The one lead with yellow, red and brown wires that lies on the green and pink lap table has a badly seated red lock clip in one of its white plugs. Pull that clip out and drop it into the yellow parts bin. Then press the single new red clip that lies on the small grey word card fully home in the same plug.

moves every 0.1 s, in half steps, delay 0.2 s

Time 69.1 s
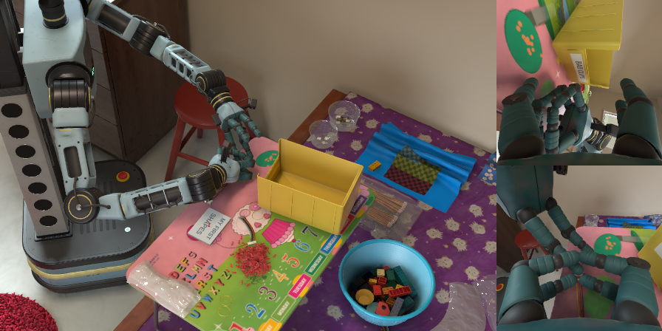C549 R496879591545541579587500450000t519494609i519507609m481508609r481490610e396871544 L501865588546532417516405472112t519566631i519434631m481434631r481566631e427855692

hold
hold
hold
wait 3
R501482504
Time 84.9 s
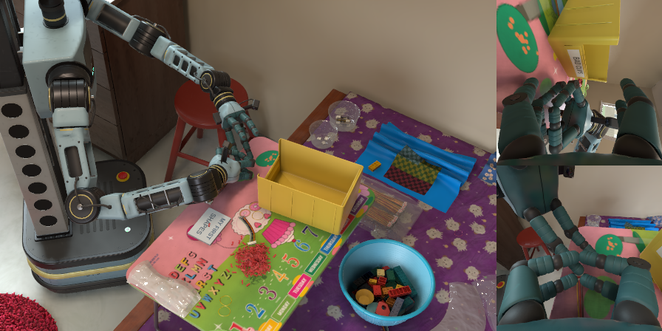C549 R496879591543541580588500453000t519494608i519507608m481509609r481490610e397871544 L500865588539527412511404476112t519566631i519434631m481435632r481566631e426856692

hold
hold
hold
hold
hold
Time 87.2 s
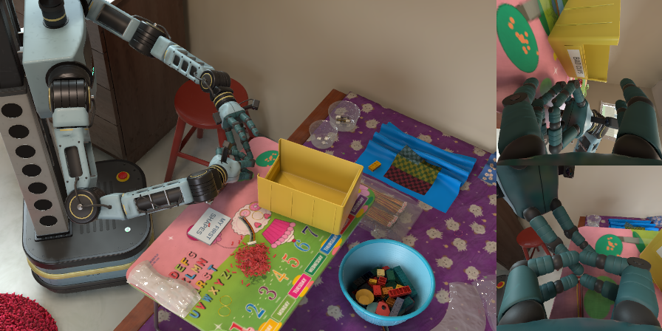C549 R496879591543541580588500453000t519493608i519507608m481508609r481490609e397871544 L500865588539527412511404476112t519566631i519434631m481435632r481566631e426856692

L497516503
L497518503
L497522503m500468477
L497522500m500467477
hold
L497518500m500464476
R500496503 Lm500463476
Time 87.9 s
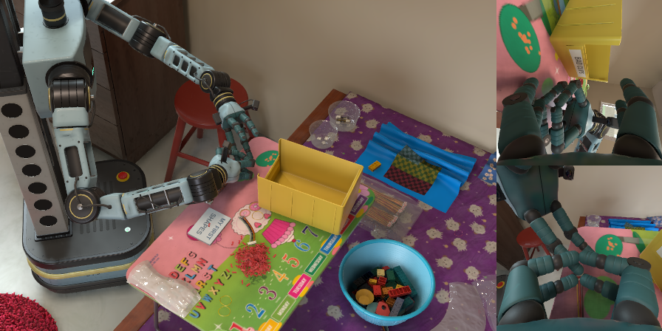C549 R496879591543541580588500453000t519493608i519507608m481509609r481491609e397871544 L500866589539527412511404475112t519566631i519434631m481438632r481566631e426856692

R501492504 Lm500462475
Lm500461475
R501494501 Lm500461474
L499518499m500461472
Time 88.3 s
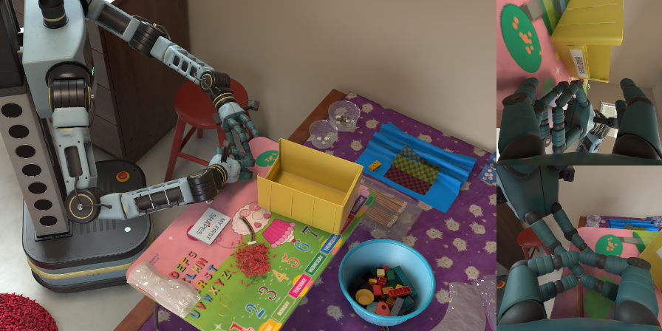C549 R496879591543541580588500453000t519493608i519507608m481509609r481491608e398871544 L500866589539527412511404475112t519566631i519434631m481438632r481566631e426856692

Rr500502500 Lm500460471
Rm500498499 Lm500460470
hold
Rt500499500i500501500m500500499r500499500
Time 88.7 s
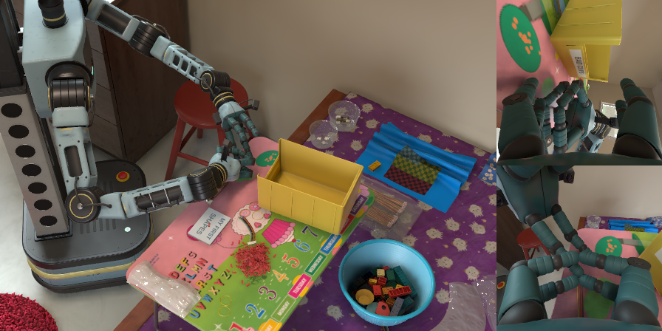C549 R496878591543541580588500453000t519493608i519507608m481507608r481493608e398871544 L500865589539527412511404475112t519566631i519434631m481438633r481566631e426856692

Rt500495501i500504501m500504501r500496501 Lm500461471
Rt500493501i500507501m500506501r500494501 Lm500461472
Rm500506501r500494502 Lm500462472
Rr500494501 Lm500462473
Rr500495501 Lm500463474
Rr500498501 Lm500463474
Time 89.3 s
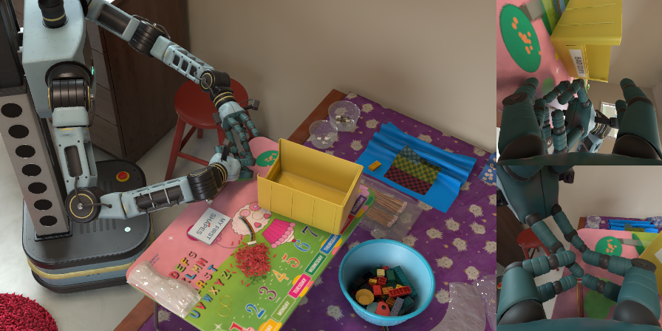C549 R496878591543541580588500453010t519487609i519513609m481513609r481488608e398871544 L500866589539527412511404475112t519566631i519434631m481438634r481566631e426856692

Rr500501500 L499516499m500464475
R499500499 L499504499
R497500497r500501500 L497490500m500464476
L498482504
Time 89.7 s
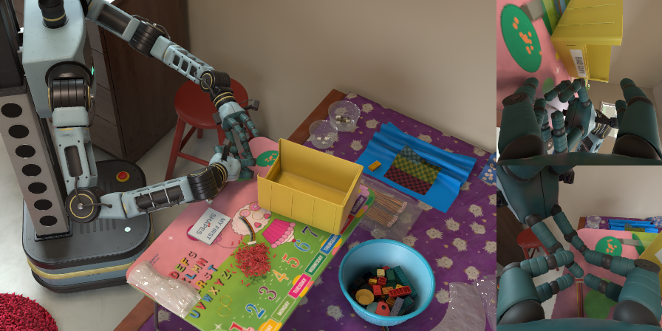C549 R496878591543541580588500453012t519486609i519514609m481514609r481485609e398871544 L500866589539528412512404475112t519566631i519434631m481438632r481566631e426856692

R497498500 L500480511m500468478
R497498500504500499500 L500488511
R499498499507500496500 Lm500494496
R497500497509500495500 Lm500502502
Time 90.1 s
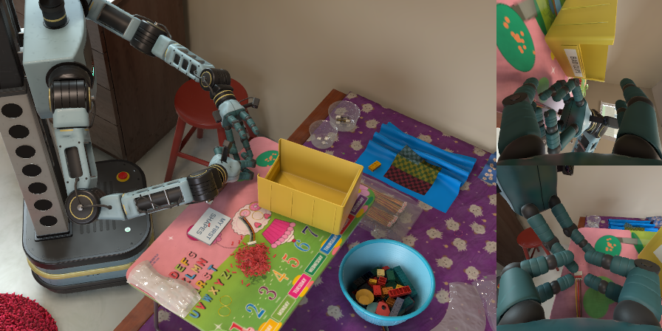C549 R496878591543541580588500453012t519486609i519514609m481514609r481486609e397871543 L500863589539528412512404475112t519566631i519434631m481418622r481566631e427855693

R497500497509500495500 L498500504m500506505
R497500500 Lm500510507
Lm500514509
Lm500515508
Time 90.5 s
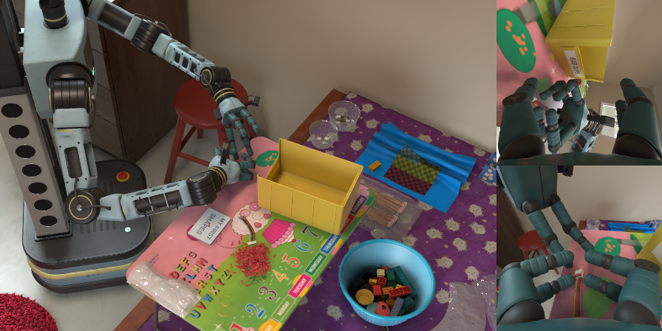C549 R496878590544536582588500453012t519486609i519514609m481514609r481486609e396872545 L501862589539528412512404475112t519566631i519434631m481415620r481566631e427855694

Lm500512506
hold
Lm500504502
hold
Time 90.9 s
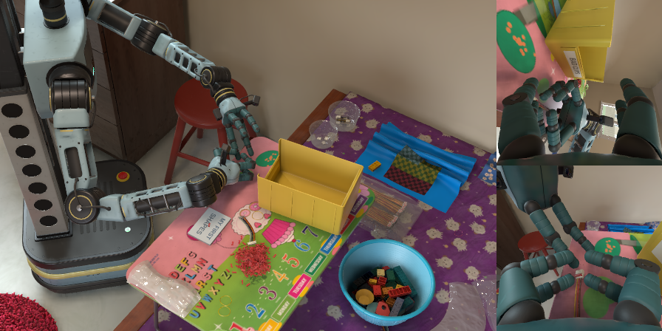C549 R496878590544534583588500453012t519486609i519514609m481514609r481486609e396873545 L501862589539528412511404475112t519566631i519434631m481431630r481566631e427855694

hold
hold
hold
hold
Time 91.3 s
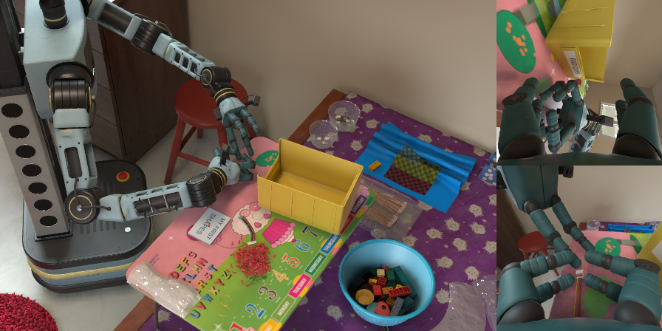C549 R496878590544534583588500453012t519486609i519514609m481514609r481486609e396873545 L501862589539528412511404475112t519566631i519434631m481434631r481566631e427855694

hold
hold
hold
hold
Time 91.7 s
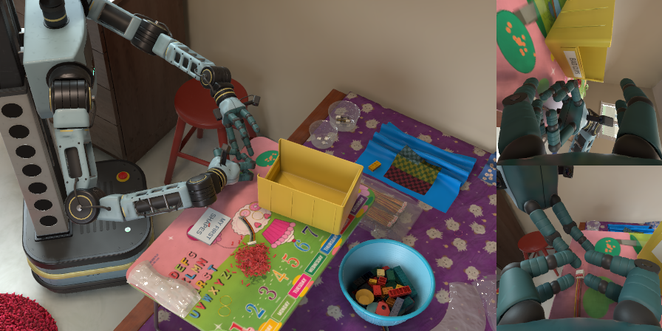C549 R496878590544535583588500453012t519486609i519514609m481514609r481486609e396873545 L501862589539528412511404475112t519566631i519434631m481434631r481566631e427855694

hold
hold
hold
hold
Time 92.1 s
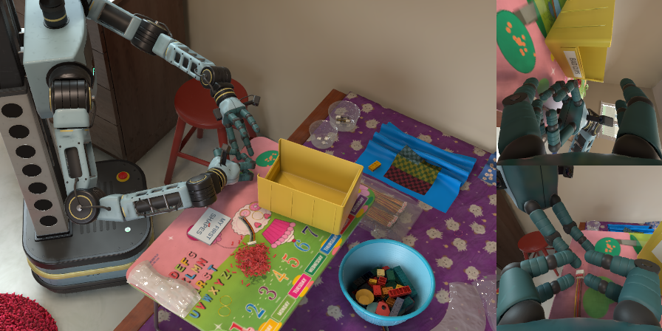C549 R496878590544535583588500453012t519486609i519514609m481514609r481486609e396873545 L501862589539528412511404475112t519566631i519434631m481434631r481566631e427855694

hold
hold
hold
hold
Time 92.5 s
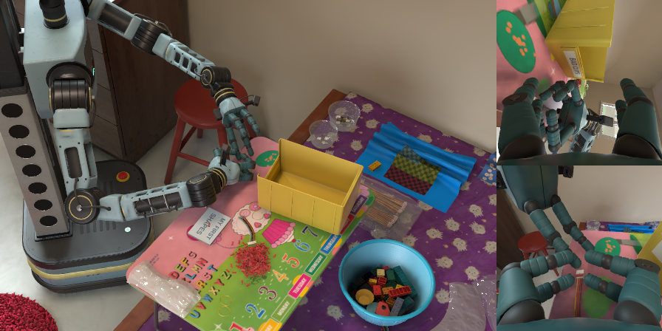C549 R496878590544535583588500453012t519486609i519514609m481514609r481486609e396873545 L501862589539528412511404475112t519566631i519434631m481434631r481566631e427855694

hold
hold
hold
hold
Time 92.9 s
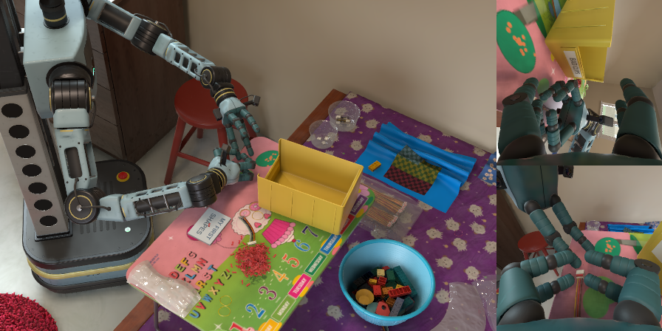C549 R496878590544535583588500453012t519486609i519514609m481514609r481486609e396873545 L501862589539528412511404475112t519566631i519434631m481434631r481566631e427855694

hold
hold
hold
hold
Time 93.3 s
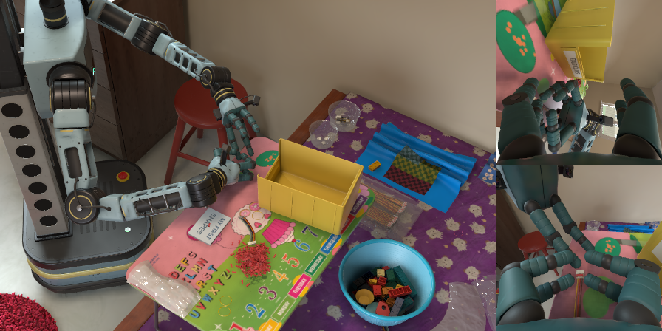C549 R496878590544535583588500453012t519486609i519514609m481514609r481486609e396873545 L501862589539528412511404475112t519566631i519434631m481434631r481566631e427855694

hold
hold
hold
hold
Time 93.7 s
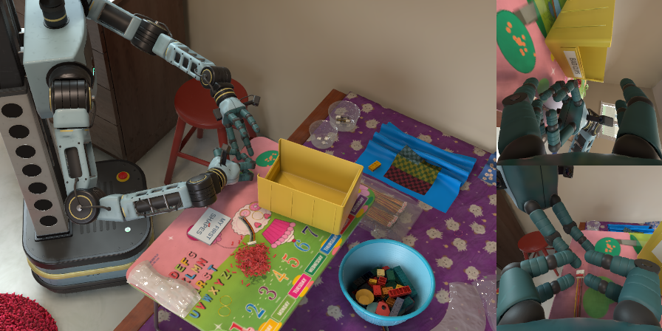C549 R496878590544535583588500453012t519486609i519514609m481514609r481486609e396873545 L501862589539528412511404475112t519566631i519434631m481434631r481566631e427855694

hold
hold
hold
hold
